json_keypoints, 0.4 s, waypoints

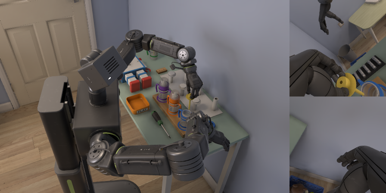R 519 -85 203, 0 0 -100, 100 0 0, 80, tips 13 -7 104, 18 86 105, 3 86 105, -11 86 102, -24 85 87. L 481 202 247, 1 1 -100, -33 94 0, 17, tips 12 -22 105, 20 -51 106, 5 -51 105, -8 -36 47, -18 -35 43. Base. Camera 150 -780 1147, 8 74 -67, 100 -10 0
{"right": {"points": [519.1, -85.2, 323.5, 469.3, -85.0, 203.3, 569.5, -85.4, 203.6], "thumb": [12.6, -7.0, 104.0], "index": [18.2, 85.8, 105.4], "middle": [3.0, 85.7, 104.8], "ring": [-10.9, 86.5, 102.4], "little": [-23.8, 85.1, 87.4]}, "left": {"points": [479.6, 200.8, 366.5, 474.3, 219.0, 246.6, 486.7, 184.3, 246.5], "thumb": [12.1, -21.5, 104.8], "index": [20.3, -51.1, 106.3], "middle": [4.6, -50.7, 104.8], "ring": [-8.2, -36.4, 47.0], "little": [-18.5, -35.5, 42.5]}, "base": [0.0, 0.0, 0.000]}

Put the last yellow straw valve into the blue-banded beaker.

{"right": {"points": [519.6, -85.1, 323.1, 469.5, -84.9, 203.0, 570.1, -85.2, 203.3], "thumb": [12.5, -7.8, 103.7], "index": [18.1, 86.5, 105.4], "ring": [-10.8, 85.6, 102.2], "little": [-23.8, 85.3, 87.5]}, "left": {"points": [471.8, 197.2, 292.6, 470.8, 207.6, 172.6, 473.7, 185.9, 172.7], "thumb": [14.2, -35.6, 101.6], "index": [18.2, -41.0, 102.0], "middle": [5.4, -47.5, 104.0], "ring": [-8.3, -36.6, 47.0], "little": [-18.2, -35.5, 42.4]}}
